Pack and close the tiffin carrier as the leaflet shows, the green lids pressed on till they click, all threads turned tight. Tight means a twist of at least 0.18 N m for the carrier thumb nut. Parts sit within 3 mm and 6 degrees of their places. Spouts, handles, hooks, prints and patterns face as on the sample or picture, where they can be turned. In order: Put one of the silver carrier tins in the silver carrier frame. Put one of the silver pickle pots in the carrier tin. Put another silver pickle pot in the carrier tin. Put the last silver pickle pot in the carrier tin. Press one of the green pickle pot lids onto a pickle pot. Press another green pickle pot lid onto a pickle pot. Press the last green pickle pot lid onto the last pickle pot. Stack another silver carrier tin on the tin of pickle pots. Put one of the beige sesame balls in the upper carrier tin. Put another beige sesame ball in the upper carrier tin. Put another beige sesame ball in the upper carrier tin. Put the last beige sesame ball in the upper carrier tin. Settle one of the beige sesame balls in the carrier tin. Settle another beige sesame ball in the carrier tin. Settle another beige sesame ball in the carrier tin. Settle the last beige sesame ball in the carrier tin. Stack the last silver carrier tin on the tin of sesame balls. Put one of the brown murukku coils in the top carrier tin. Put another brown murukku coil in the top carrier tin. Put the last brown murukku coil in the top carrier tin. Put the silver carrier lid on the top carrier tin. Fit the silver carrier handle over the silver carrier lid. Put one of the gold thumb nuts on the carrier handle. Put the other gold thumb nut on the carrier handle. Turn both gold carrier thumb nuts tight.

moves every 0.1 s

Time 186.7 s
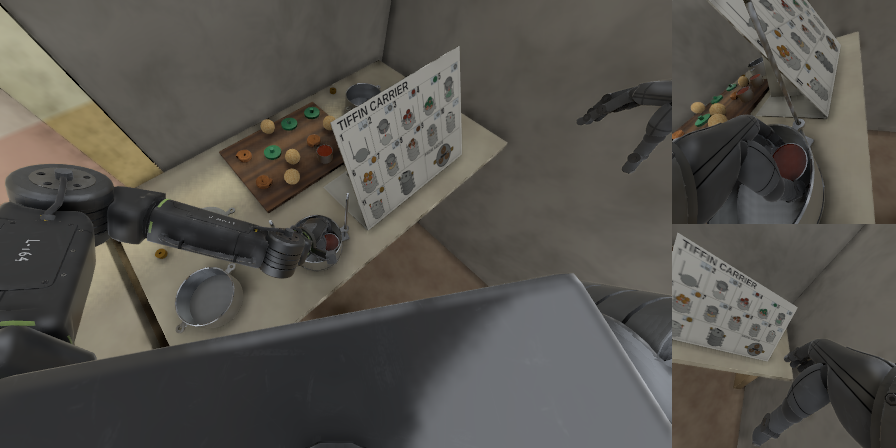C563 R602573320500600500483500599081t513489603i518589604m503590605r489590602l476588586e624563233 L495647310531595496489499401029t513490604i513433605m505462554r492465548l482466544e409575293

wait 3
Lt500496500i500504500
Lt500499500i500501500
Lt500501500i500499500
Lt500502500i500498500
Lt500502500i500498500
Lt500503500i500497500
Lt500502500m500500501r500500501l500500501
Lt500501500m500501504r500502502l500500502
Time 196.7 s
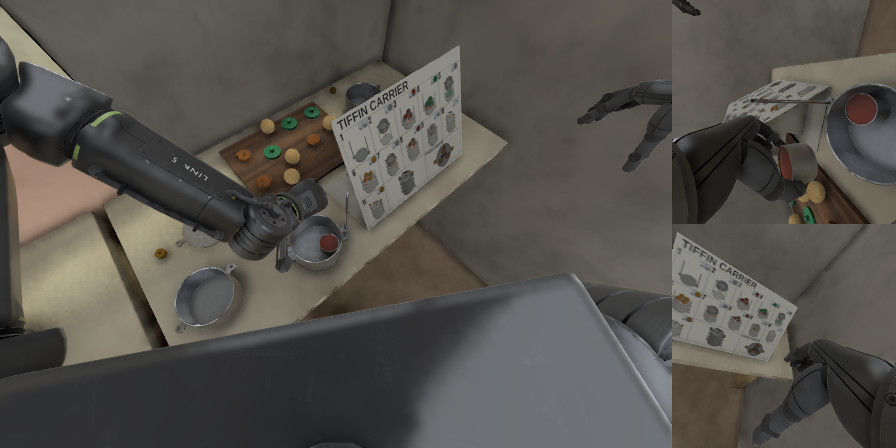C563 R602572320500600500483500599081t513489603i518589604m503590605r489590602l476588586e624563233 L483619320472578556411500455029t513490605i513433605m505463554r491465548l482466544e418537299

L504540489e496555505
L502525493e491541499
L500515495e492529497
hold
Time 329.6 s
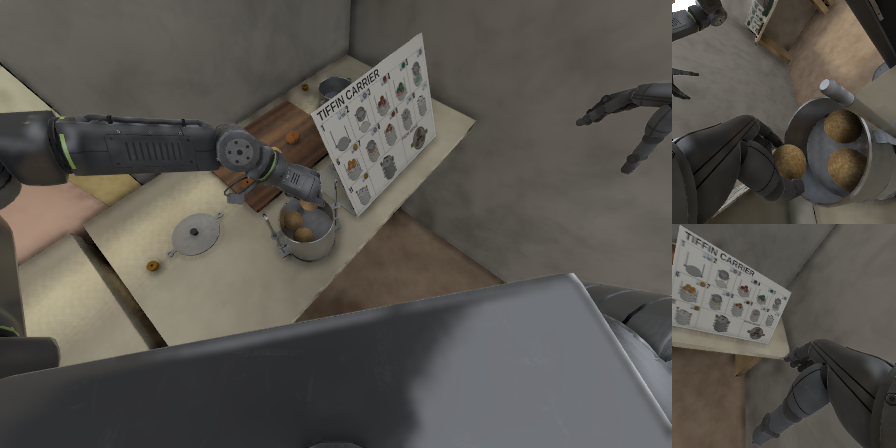C563 R602573320500600500483500599081t513489603i518589604m503590605r489590602l476588586e624563233 L485623325512595529407501536026t512488604i512435605m505463557r492465550l482466546e399551291

L499533499
L499532499e507518504
L499526499
L499519499t501494499i500505499
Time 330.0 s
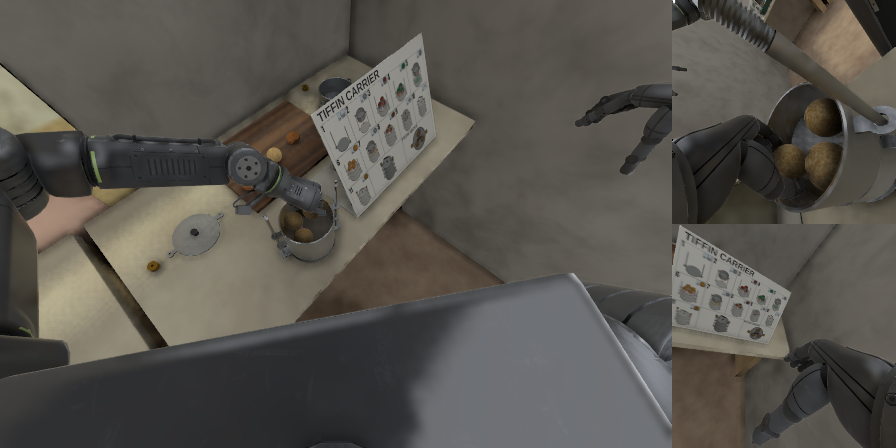C563 R602574319500600500483500599081t513489603i518589604m503590605r489590602l476588586e624563232 L485633325512595529407501536026t512488605i513434605m505463557r492465551l482466546e401557291

Lt501493499i500507499m500500499r500500499
Ll501500499
hold
hold
hold
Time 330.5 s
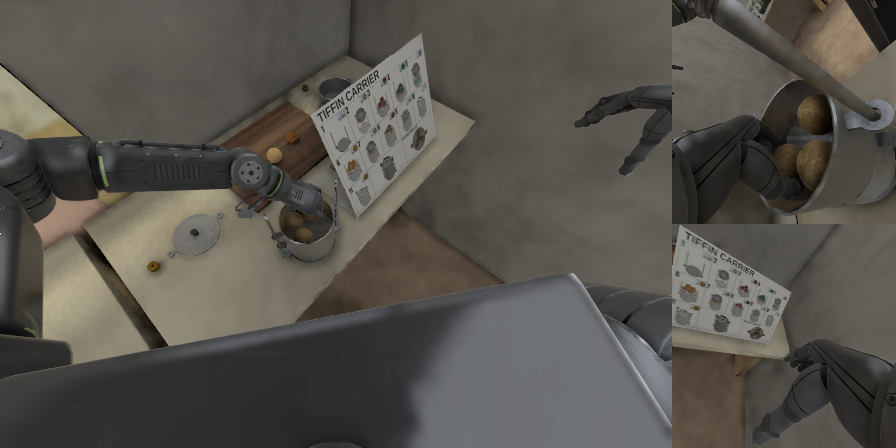C563 R602574319500600500483500599081t513489603i518589604m503590605r489590602l476588586e624563232 L485635326512595529407501536025t513487604i512435605m505463556r492465550l482466545e401559292

Lt500497500i500503500
Lt500501500i501500500
Li500499500
Lt500502500i500498500
Lt500502500i500498500
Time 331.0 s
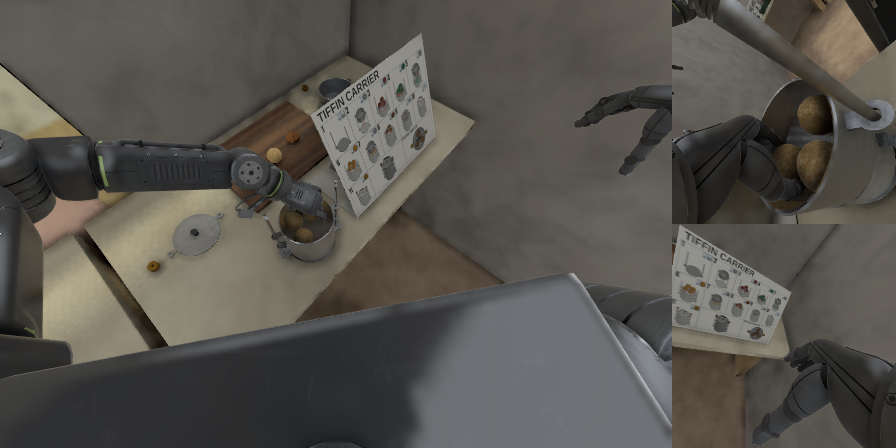C563 R602574319500600500483500599081t513489603i518589604m503590605r489590602l476588586e624563232 L485635326512595529407501536029t513489604i512432605m505463556r492465550l482466545e401559292

Lt500503500i500497500
Lt500502500i500498500
hold
L499495499m500500503r500500502l500500501
L499486499m500500504r500502503
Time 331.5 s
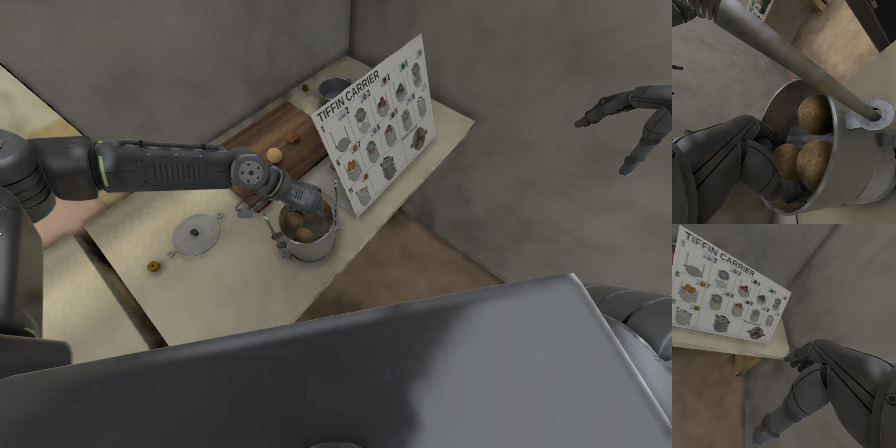C563 R602574319500600500483500599081t513489603i518589604m503590605r489590602l476588586e624563232 L485635325512595529407501536032t513491604i512430605m505463557r492465550l482466545e401559292

L499475500500498500500m500500505
L498464503499496500500r500501503l500500501
Re500500502 L495461508498492500500m500500502l500500501e495474497
L490463516496486500500l500500501e496474497
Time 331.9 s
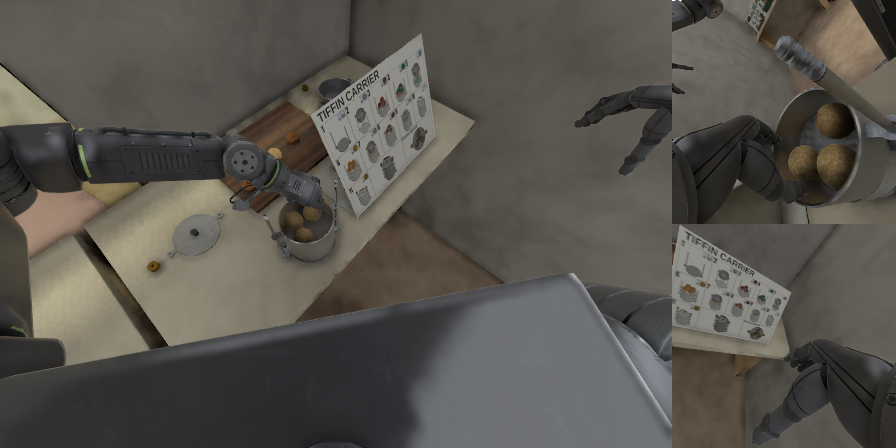C563 R602574319500600500483500599081t513489603i518589604m503590605r489590602l476588586e624563232 L484626327511595529405501533031t513491604i512430605m505464561r492467554l482466547e400553291

L487471522495481500500m500500501r500499501l500500501e497475497
L485479527494477499500l500500501
L484485529494475499500r500499501l500500501
L483488530493474499500r500500501l500500501
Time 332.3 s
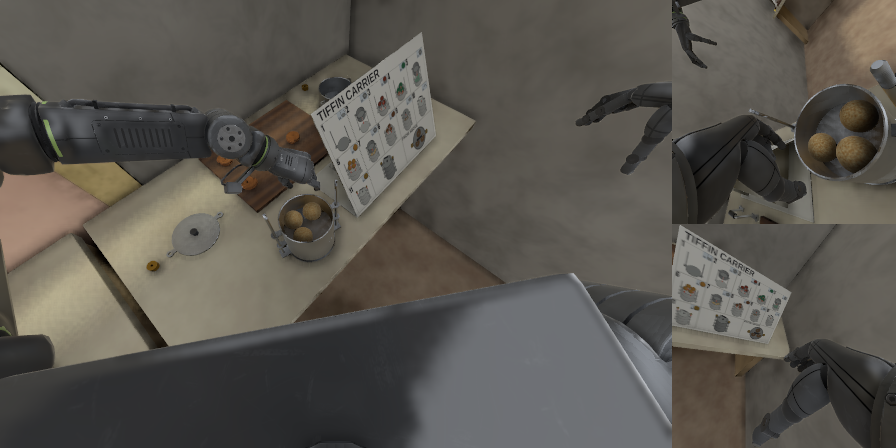C563 R602573319500600500483500599081t513489603i518589604m503590605r489590602l476588586e624563233 L480618334505597525401502512032t513491604i512430605m505464562r492466555l482466548e399546290

L482489530493474500500l500500501
L482490530493474500500
L482490530494474500500l501501502e509481504
L482490531494474500500
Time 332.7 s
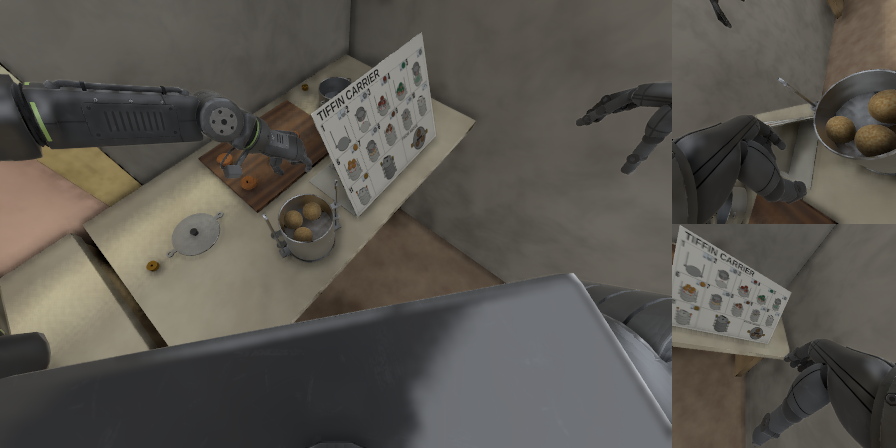C563 R602573319500600500483500599081t513489603i518589604m503590605r489590602l476588586e624563233 L475615343499598517401502484032t513491604i512430605m505464562r492466556l482466549e400542291

L482491531494474499500l500501501
L483494530494474499500
L483498529495474498500
L483502529495474497500
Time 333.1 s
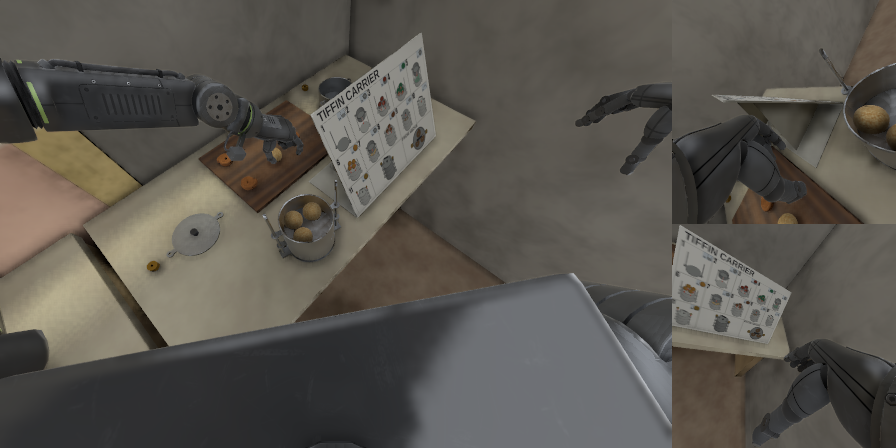C563 R602573319500600500483500599081t513489603i518589604m503590605r489590602l476588586e624563233 L470614353497599510409501458032t513491604i512430605m505464562r492466556l482467550e403537292

L483508528496474496500
L483513528496473495500e508508507
L483516527497473495500e506515507
L483518527497474495500e503523506
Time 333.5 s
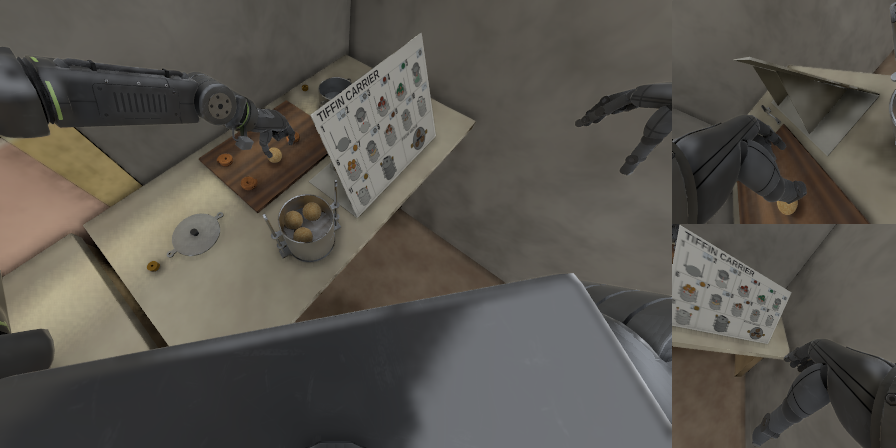C563 R602574319500600500483500599081t513489603i518589604m503590605r489590602l476588586e624563233 L465617361499600504425502434032t513491604i512430605m505464562r492466556l482467550e406539294

L483518526497474494500e503523505
L483519526497474494500e505524506
L483520526497474494500e507523506
L483520526497474494500e510521507
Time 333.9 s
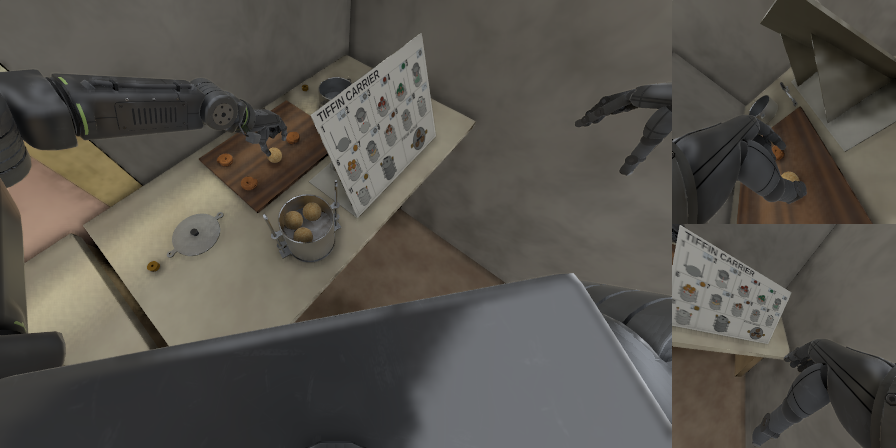C563 R602574319500600500483500599081t513489603i518589604m503590605r489590602l476588586e624563232 L460623369504600501445503416032t513491604i512430605m505464562r492466556l482467550e407546296

L483520526497473495500e513519508
L483519526497473494500e516518509
L483518525497474495500e519517511
L484518524497475495500
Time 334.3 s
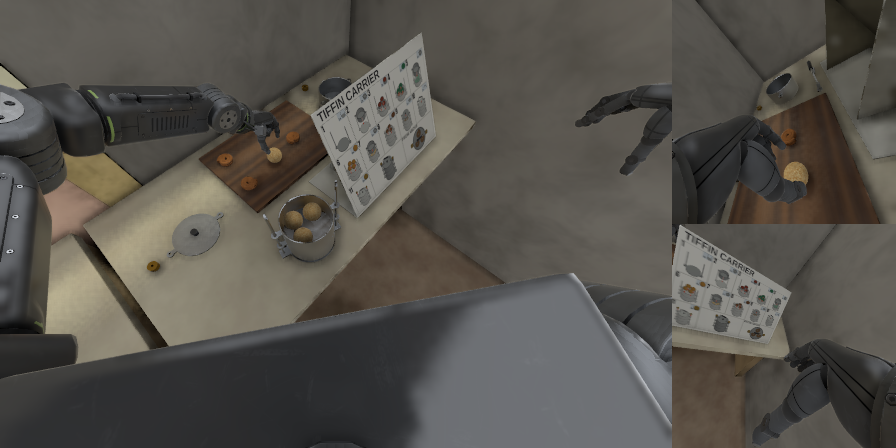C563 R602574319500600500483500599081t513489603i518589604m503590605r489590602l476588586e624563232 L456629378511599499471502404032t513491604i512430605m505464562r492466556l482467550e411552298

L486517520497479496500
L490516514498484497500
L494513509
L496510504500495499500
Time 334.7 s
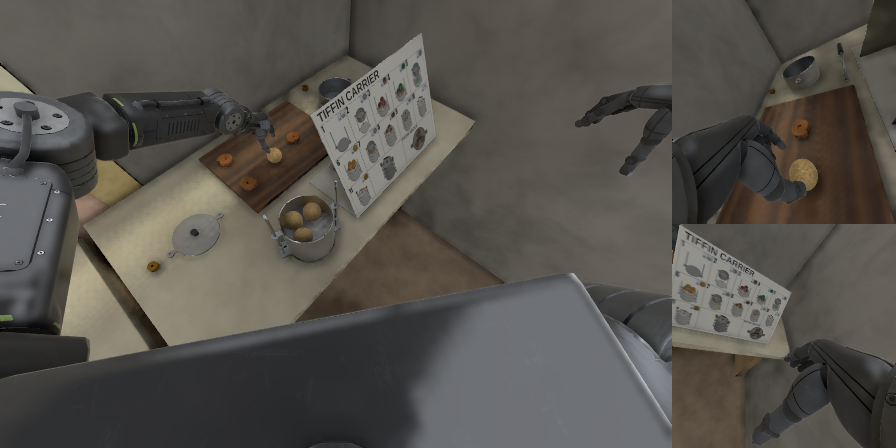C563 R602574319500600500483500599081t513489603i518589604m503590605r489590602l476588586e624563232 L453634383515599498489500401032t513491604i512430605m505464562r492466556l482467550e416556300

L498507502
L498504500500498500500
L499502500
hold
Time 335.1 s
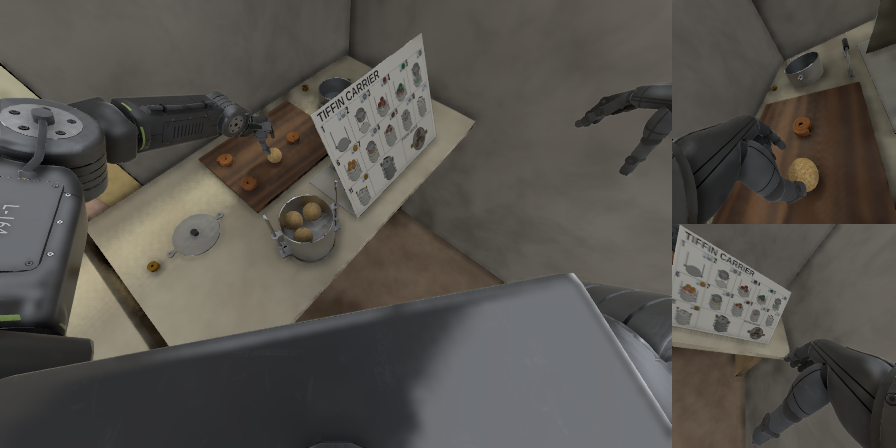C563 R602574319500600500483500599081t513489603i518589604m503590605r489590602l476588586e624563232 L452636384515599498492500400032t513491604i512430605m505464562r492466556l482467550e417558300

L499500499
hold
hold
L500507498501500499500t499503500i500497500
L500514498
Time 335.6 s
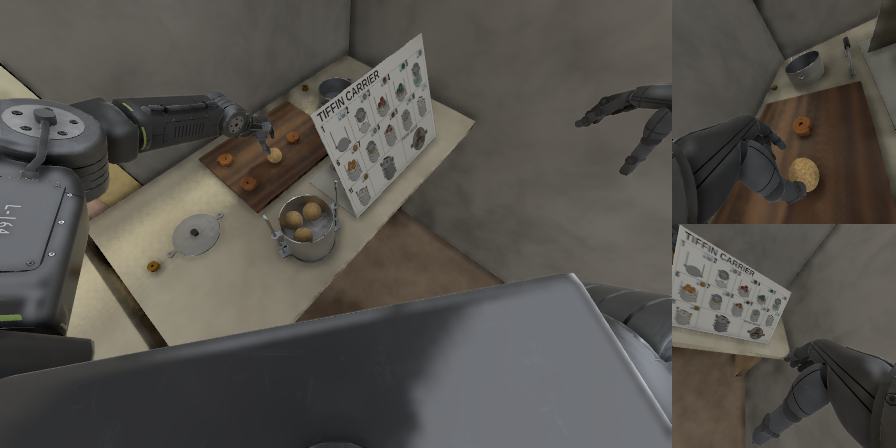C563 R602574319500600500483500599081t513489603i518589604m503590605r489590602l476588586e624563232 L452637384515599499492500400032t513491604i512430605m505464562r492466556l482467550e417558300

L500523498
L500528499t500502500
L500528499
L500524499
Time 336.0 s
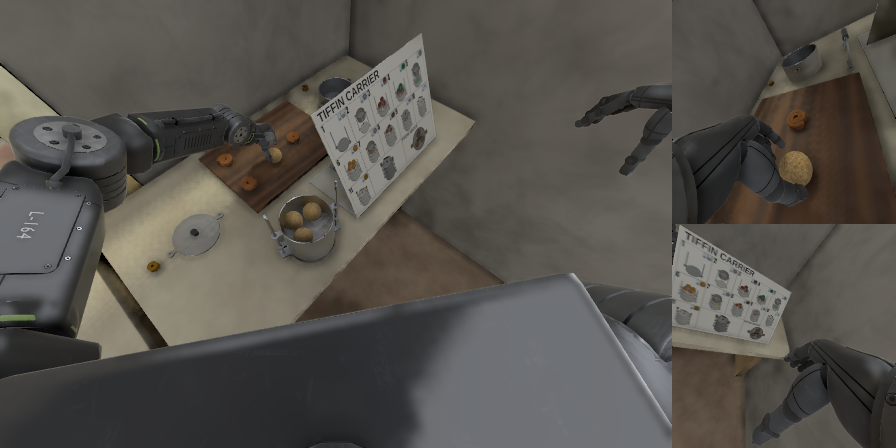C563 R602574319500600500483500599081t513489603i518589604m503590605r489590602l476588586e624563232 L452644384516599499492500400036t512494604i512428605m505464562r492466556l482467550e419565300

L499516498
hold
hold
hold
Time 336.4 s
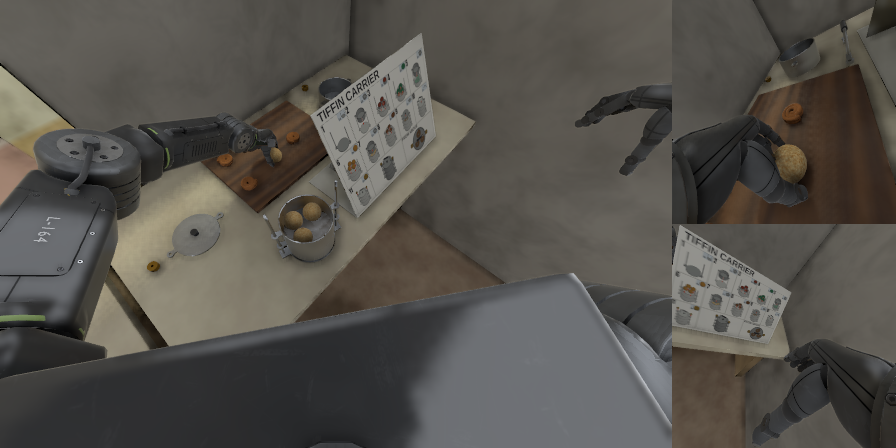C563 R602574319500600500483500599081t513489603i518589604m503590605r489590602l476588586e624563232 L452648384516599499492500400036t512495604i512428605m505464562r492466556l482467550e421568300

hold
Lt500495500i500506500
hold
hold
Lt500496500i500505500
